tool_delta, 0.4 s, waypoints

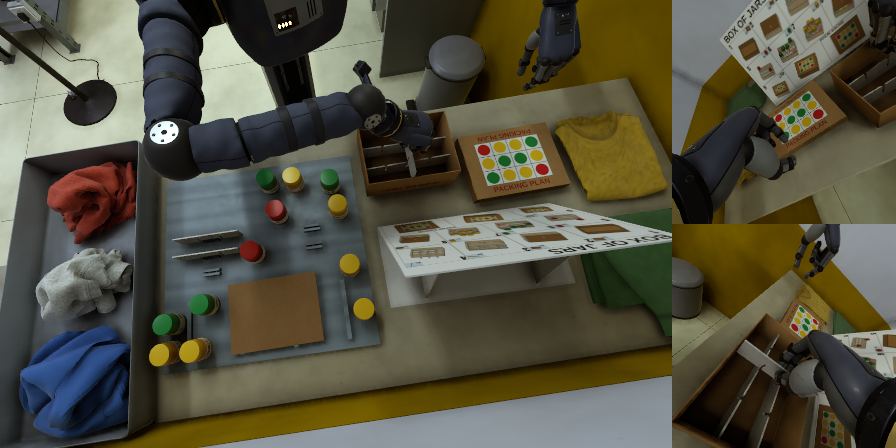R 131 638 376, 4 100 2, 98 -5 21, 0, tips 16 42 123, 22 56 124, 4 55 122, -10 40 66, -22 39 59. L 383 580 495, 0 100 0, -16 0 99, 13, tips 15 -27 124, 15 -66 125, 7 -44 74, -10 -40 66, -22 -39 59. Base. Camera 733, -5 96 28, 100 6 0

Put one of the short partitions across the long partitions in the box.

R500500505499499500500t501513494i500494498m500495497r500500500l500500500 L500500500t500500500i499500500m500500500r500500500l500500500 B500500500
